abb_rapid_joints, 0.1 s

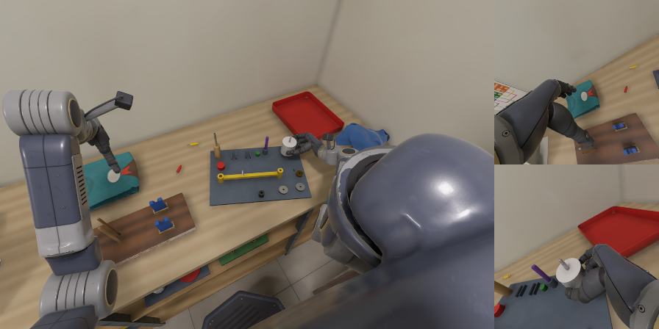R joints 65 28 -5 44 75 -61 -27, 482 -529 65, 61 61 -50, 70 -71 0, 33, tips 14 13 124, 14 78 125, 6 44 65, -10 41 58, -21 40 53. L joints -14 51 -13 87 -5 -103 23, 572 33 324, 0 0 -100, -100 0 0, 96, tips 15 12 123, 21 -106 124, 4 -106 125, -13 -107 122, -28 -104 102. Torso joints 686. Base. Camera 95 -45 738, 49 -34 -80, -57 -82 0
T_ROB_R: MoveAbsJ [65.4,27.8,-4.9,44.4,74.9,-61.0,-27.5], vmax, fine, tool0;
T_ROB_R: g_MoveTo 32.5;
T_ROB_R: Set_thumb [14.3,13.4,124.3];
T_ROB_R: Set_index [14.1,77.9,125.1];
T_ROB_R: Set_middle [6.4,43.9,65.0];
T_ROB_R: Set_ring [-9.9,40.6,58.2];
T_ROB_R: Set_little [-21.4,39.9,52.8];
T_ROB_L: MoveAbsJ [-14.4,51.0,-12.7,86.8,-5.3,-103.1,22.7], vmax, fine, tool0;
T_ROB_L: g_MoveTo 96.0;
T_ROB_L: Set_thumb [15.0,12.0,123.1];
T_ROB_L: Set_index [21.1,-105.7,124.2];
T_ROB_L: Set_middle [4.0,-106.2,125.3];
T_ROB_L: Set_ring [-12.6,-106.9,121.5];
T_ROB_L: Set_little [-28.2,-104.4,102.2];
Set_torso [685.8];
Set_base [0.0,0.0,0.0];

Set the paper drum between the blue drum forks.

T_ROB_R: MoveAbsJ [66.5,26.9,-6.7,48.9,73.8,-61.7,-23.4], vmax, fine, tool0;
T_ROB_R: g_MoveTo 17.8;
T_ROB_R: Set_thumb [16.0,35.7,120.4];
T_ROB_R: Set_index [16.9,55.1,120.2];
T_ROB_R: Set_middle [6.4,44.4,63.9];
T_ROB_R: Set_ring [-10.0,41.3,57.0];
T_ROB_R: Set_little [-21.3,40.8,51.2];
T_ROB_L: MoveAbsJ [-14.4,51.0,-12.7,86.9,-5.3,-103.1,22.7], vmax, fine, tool0;
Set_base [0.1,-0.1,0.0];
